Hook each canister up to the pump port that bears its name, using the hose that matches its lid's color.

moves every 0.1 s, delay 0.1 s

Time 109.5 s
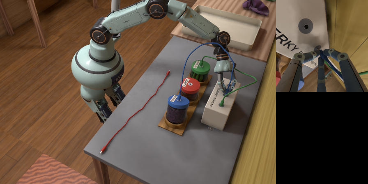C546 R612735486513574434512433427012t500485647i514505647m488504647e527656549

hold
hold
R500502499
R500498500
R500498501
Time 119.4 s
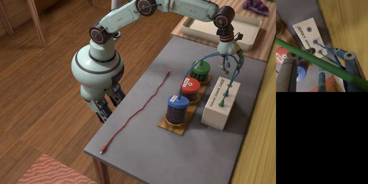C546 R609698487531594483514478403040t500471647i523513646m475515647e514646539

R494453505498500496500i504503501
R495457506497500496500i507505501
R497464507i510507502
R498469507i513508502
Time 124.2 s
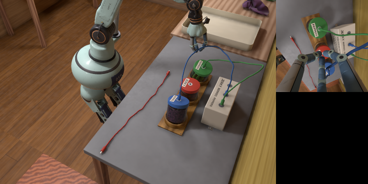C546 R578706533517598491525487404004t500492647i510506647m490505647e486621561

R513523541503496507500t500503500i495497500m505497500
R519526536503496507500t500502499i497498498m503498498
R522531525504497507500t500505497i494496496m506496496
R522536513504497507500t500506497i494496496m507496496
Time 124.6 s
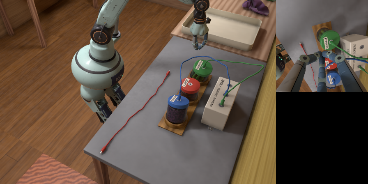C546 R584716550507600496531494405000t500493647i507504647m493504647e496625563

R518534501503498505500m506496497
R514529493502499502500
R509522491
R506518492
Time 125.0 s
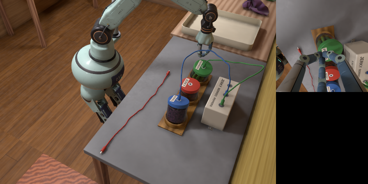C546 R591730550500600500534500406000t500494647i507504647m493504647e510635561

R504514494
R502512496
R501509499i494497497
R500507501t500505498
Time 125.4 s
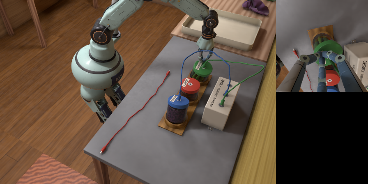C546 R592736548500600500534500406000t500494647i507504647m493504647e514638560

R499505502m506497497
R499506503t500513492i483489488m517489488
R499507504t500521485i472483476m528483475
R498508505t500525480i467480468m533479467
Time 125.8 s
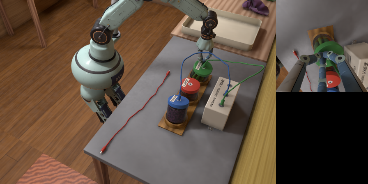C546 R592737549501600500534500406000t500497645i506506647m494506647e514638560

R498508505500500501500
R498508505t500524482i468479469m532479469
hold
Rm532478469
Rt500525482
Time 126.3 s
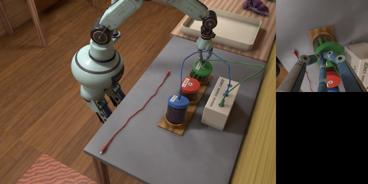C546 R592737549501600499534499406000t500498645i505506646m495507646e514638560

hold
Rt500524483i468478470m532478470
R499506503t500514489i477483480m522483480
R500503501t500495498i497495494m502495494
R500500499t500484501i513504500m487504500
R501496498t500481502i514506501m486506501
R501493498t500483503
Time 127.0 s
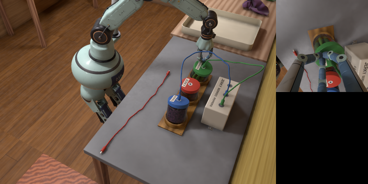C546 R592737549500600500534500406002t500493643i508505644m492506644e514638560

R500493498t500490502
R500494499t500497501
R500495499
R501495497t500501500
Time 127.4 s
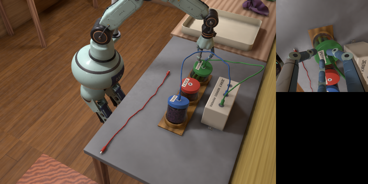C546 R592734548500600500534500406030t500476647i519511646m481512647e513638560

R502496494
R502497492501500501500
R502497491
R503498491501500500500
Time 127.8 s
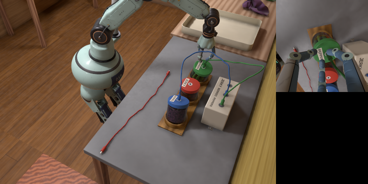C546 R593732546500600501534501406030t500477647i520512646m480512647e513638559

R503498491
R503500489501500500500
R504503487
R503506490501500501500
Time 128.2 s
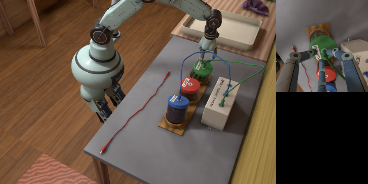C546 R594732541500600502534502406030t500477647i520512646m480512647e515640556

R501509495501500501500
R501510498
R500508500
R500504501
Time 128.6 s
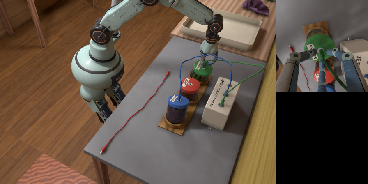C546 R595735539499600503534504406030t500477647i520512646m480512647e517642555

hold
R500501500
hold
hold
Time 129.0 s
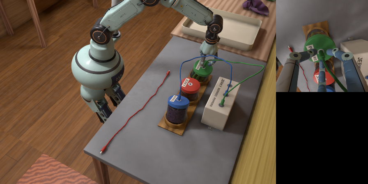C546 R595736539499600503534504406030t500477647i520512646m480512647e517642555

hold
R499501499t500505500i496497500m504497500
R499503497
Rt500505500i496498500m504497500
Rt500505500i496498500m505497500
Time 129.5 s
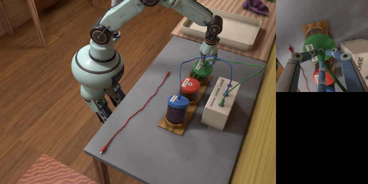C546 R595737538499600503534503406022t500481647i517509647m483509647e517642555

Rt500505500i496498500
Rt500505500i496497500m505498500
Rt500500499i496497500m503499500
Rt500499500i495497500m500500499
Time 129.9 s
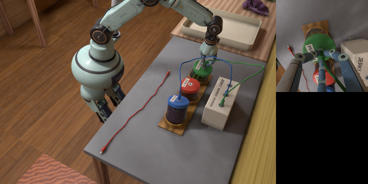C546 R595737538499600503534503406014t500485647i513507647m487508647e517643555

Rt500508497i492496496m509495495
Rt500519491i480489486m522487486
Rt500522488i476486481m526485482
hold
R500498499
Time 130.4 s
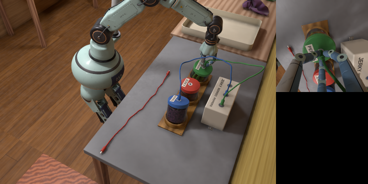C546 R595737538499600503534504406010t500487646i510506646m488507646e517643555

R500496499499500499500
R500493500t500522488i475486481m527484481
R499491501498500499500t500524485i472485477m529483477
R499490501497500499500t500527483i470483474m532481473
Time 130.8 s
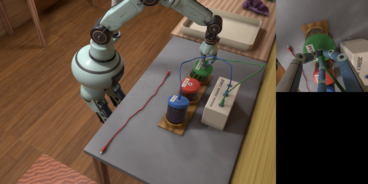C546 R595736538500600502534502406009t500487646i510505646m489507646e516641555

R499491502497500499500t500528482i468482472m533480471
R499491504496500499500
R499492506495500498500
R498494507495500498500
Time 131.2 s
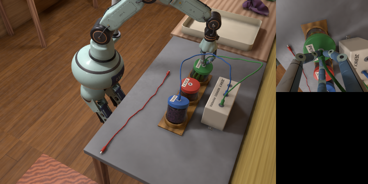C546 R594733540502600496534495406009t500487646i510505646m489507646e514639558

R497497507495500499500
R498499507495500499500
R498499507495500498500
R498500505496500498500
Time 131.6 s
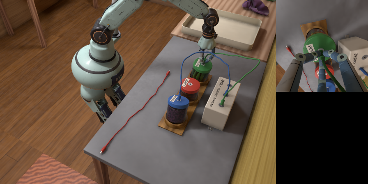C546 R594733542503599489534489406009t500487646i510505646m489507646e513637560

R498500505497500499500
R499501504497500500500
R499500503
R499499502499500499500
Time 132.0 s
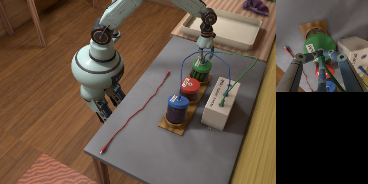C546 R593735544504599484534484407009t500487646i510505646m489507646e512636562

R499498501
hold
hold
hold
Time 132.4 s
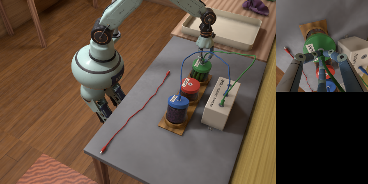C546 R593735544505599484533483407009t500487646i510505646m489507646e512636563

hold
hold
hold
hold
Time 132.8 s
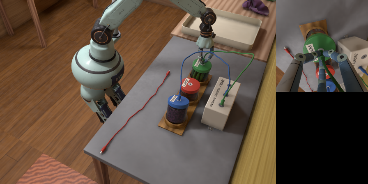C546 R593735544505599484533483407009t500487646i510505646m489507646e512636562

hold
hold
hold
hold
R499499501499500500500
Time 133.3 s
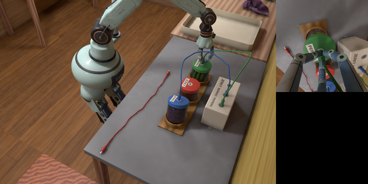C546 R593735544505599484533483407009t500487646i510505646m489507646e512636562

R499500501
R499501502498500500500
R499502503498500499500
R499502503498500499500
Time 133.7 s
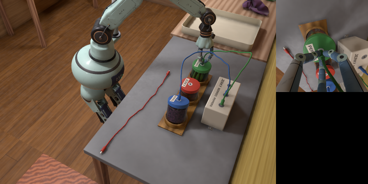C546 R593736545505598482533481408009t500487646i510505646m489507646e512636563

R498502502
R499502502499500500500
R499501502499500500500
R499501501499500499500
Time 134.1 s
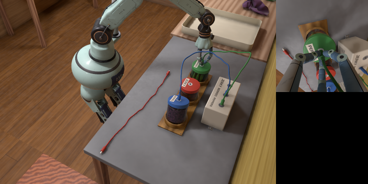C546 R593738546506598480533479408009t500487646i510505646m489507646e512636564

R499501501499500499500
R499501501
R499501501499500500500
hold
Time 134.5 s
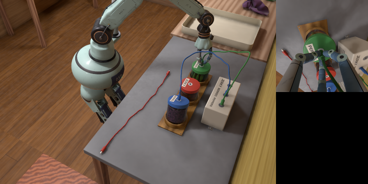C546 R592739546507597479533478408009t500488646i510505646m489507646e512636564

hold
hold
hold
hold
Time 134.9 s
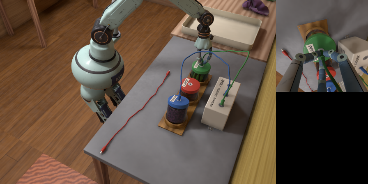C546 R592739546507597478533477408009t500488646i510506646m489507646e512636564

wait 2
R500503500
R500505500
R500507500
R500509500
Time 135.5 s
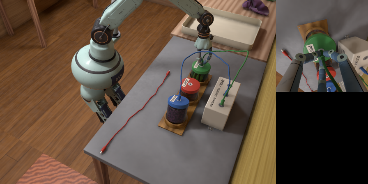C546 R592739546507597478533477408009t500488646i510506646m489508646e512636564

R500508500
hold
R500504500
R500500500
R500499500
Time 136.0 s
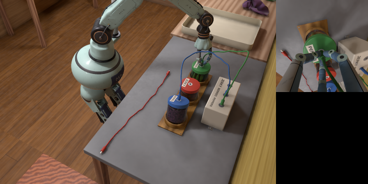C546 R592740546507597478533477408009t500489646i510506646m489508646e513636564

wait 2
R500501500t500514492i482490488m518488488
Rt500501500i499500500m501500500
Rt500498500i502501500m498501500
Rt500496500i503502500m497502500
Rt500490499i509505499m492504499
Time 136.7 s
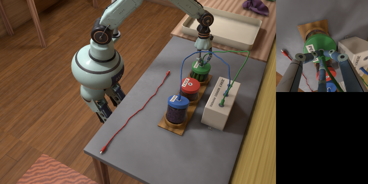C546 R592740546507597478533477408014t500486646i513507647m487509647e513636564

Rt500489500i510505500m491504500
Rt500493500i506504500m494502500
Ri502501500
hold
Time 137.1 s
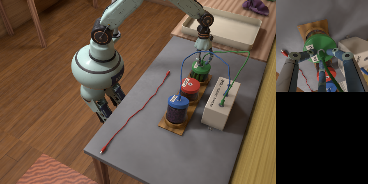C546 R592740546507597478533477408033t500476646i521512646m479513647e513637564

hold
R500499500
R500497500
R499494502
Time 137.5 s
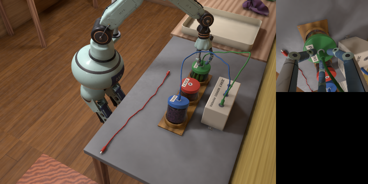C546 R592740546507597478533477408032t500476646i521512646m479512647e513636564

R499491504
R495487513
R488484527
R477484534501503500500
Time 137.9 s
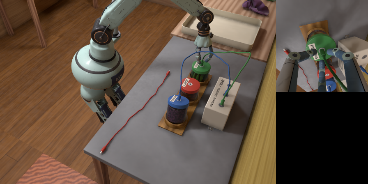C546 R591736549507597478533477408032t500476646i521512646m479512647e510634565

R465487531501508499500
R455490521502512499500
R448493510502516499500
R447495498502518499500
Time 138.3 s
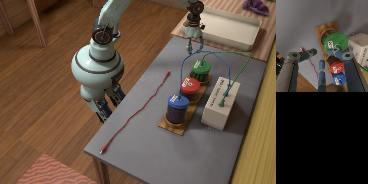C546 R577730561506598479523478405032t500476646i521512646m479512647e498626570

R448496487503518499500
R452497476503518499500
R455498468502519499500
R459499462502519499500
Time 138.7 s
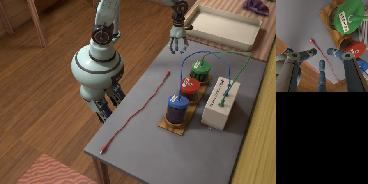C546 R555728557503598481497481402032t500476646i521512646m479512647e481618568

R464499458502519499500
R468499454502519499500
R471499452501519499500
R475500450501519499500
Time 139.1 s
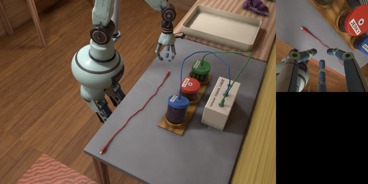C546 R538728539501599484468485406032t500476646i521512646m479512647e470615566

R479500448501519499500
R482500447501519499500
R484501446502519499500
R487501445502518499500
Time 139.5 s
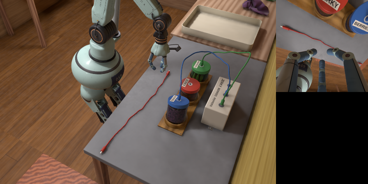C546 R528728517499599487442489419032t500476646i521512646m479512647e470616564

R491502443501518499500
R497502444500518499500
R503503445501518499500
R513503447501518498500
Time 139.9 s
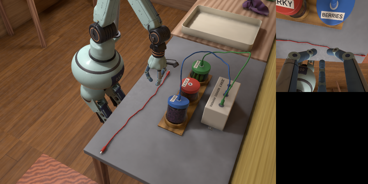C546 R524729493498600491422493438032t500476646i521512646m479512647e477619553

R524503451501518498500
R535502461501516499500
R543503471500514499500
R542504485500510499500
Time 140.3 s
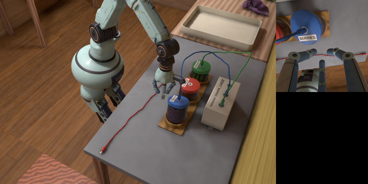C546 R534729473498600495408496460032t500476646i521512646m479512647e487629537

R535505498
R525505508499501499500
R517505513
R512504516
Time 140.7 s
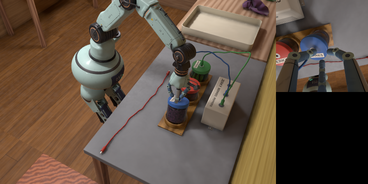C546 R549732470498600495405497469032t500476646i521512646m479512647e496636532

R507503517
R504504515
R503507509
R501509504
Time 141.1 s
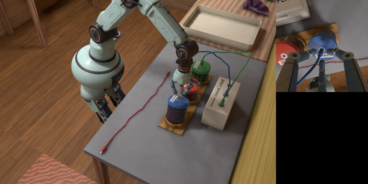C546 R553733477499600494405497469032t500476646i521512646m479512647e497635535

R500509501
R500506500
hold
hold
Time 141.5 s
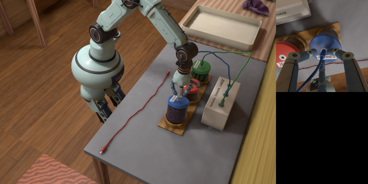C546 R553737478499600495405497469032t500476646i521512646m479512647e498636535

hold
R499501499t500504500i496498500m504497500
R498503499
Rm504497500
Rt500504500i496498500m504497500
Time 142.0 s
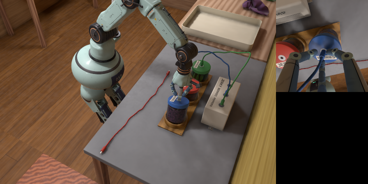C546 R553737478499600495405497469027t500479646i518511646m482511647e498636534

Rm505498500
Rt500504501i496498501m505498500
Rt500504501i496498501m505498500
Rt500504500i496497500m505497500
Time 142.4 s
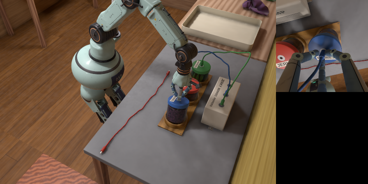C546 R553737478499600495405497469016t500483647i514509647m487508647e498636534

Rt500506500i500500499m501499500
Rt500502499i497498498m502498498
R500500500t500511494i483490490m515491490
R499498499501500500500t500519488i473485482m525485482
R499496499t500519488i473485481m526485481
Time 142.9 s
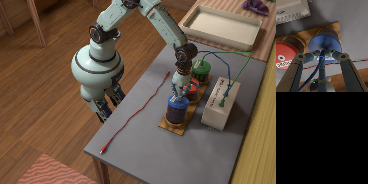C546 R553737478499600495405497469011t500487647i513508647m489507647e498636534

R500493500502500499500t500521487i471484479m528485479
R500491500502500499500t500523485i469482475m530483475
R500490499502500499500t500526483i466480472m533482472
R500491498503500499500
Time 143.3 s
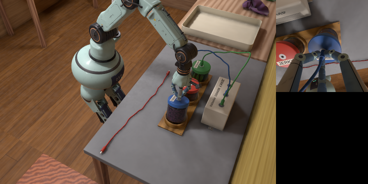C546 R553736477499600497405498469009t500488646i512507646m490506646e497636534

R498490496504500499500
R498492494505500498500
R498495494506500498500
R497498494506500499500
